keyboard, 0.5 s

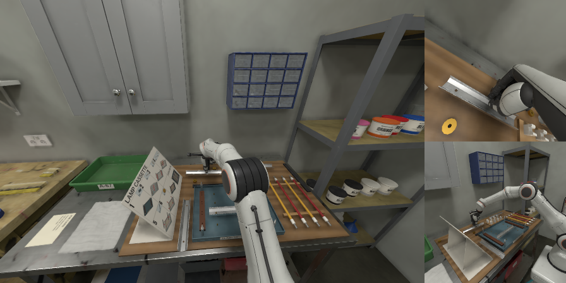R -40 639 793, -1 100 1, 1 -1 100, 0, tips 21 56 176, 33 73 178, 9 74 177, -14 58 81, -31 59 73. Base. Head -5 28. Camera 680, 0 46 89, 100 0 0

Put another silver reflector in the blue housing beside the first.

> d43 r73 s24 q1 ring -1 2 -1 little 0 1 -1
